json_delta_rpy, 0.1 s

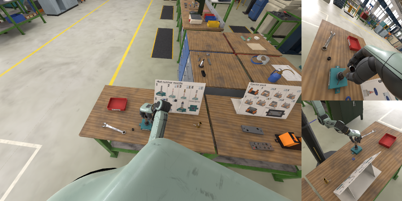R 306 -445 148, 0 0 -100, 98 -18 0, 20, tips 20 35 149, 31 73 151, 8 74 150, -13 50 69. Base. Head -62 52. Camera 65 -67 926, 29 -54 -79, -88 -47 0

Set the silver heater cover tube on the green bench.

{"arm": {"position": {"x": 0.0, "y": -0.3, "z": 20.2}, "grip": 0.03, "thumb": {"thumb_x": 1.0, "thumb_y": 1.0, "thumb_z": 0.0}, "index": {"index_x": 0.0, "index_y": -1.0, "index_z": 0.0}, "middle": {"middle_x": 0.0, "middle_y": -1.0, "middle_z": 0.0}, "ring": {"ring_x": 0.0, "ring_y": 2.1, "ring_z": -0.6}}}
